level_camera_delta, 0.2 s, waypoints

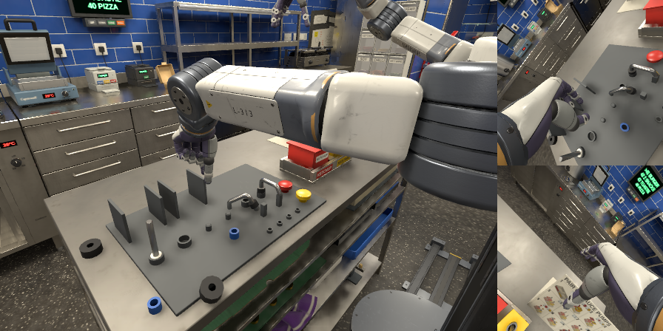R 136 -24 987, 0 100 0, -86 0 51, 96, tips 15 -12 123, 21 106 124, 4 106 125, -13 107 122, -28 104 102. L -92 270 499, 0 100 0, 35 0 -94, 12, tips 15 -27 124, 15 -66 125, 7 -43 74, -10 -40 66, -21 -40 59. Base. Camera 421, 0 45 89, 100 0 0

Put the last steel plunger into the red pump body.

R500500500 L453511449500491500501t500501500i500500500m500499500r500500500l500500500 B500500500
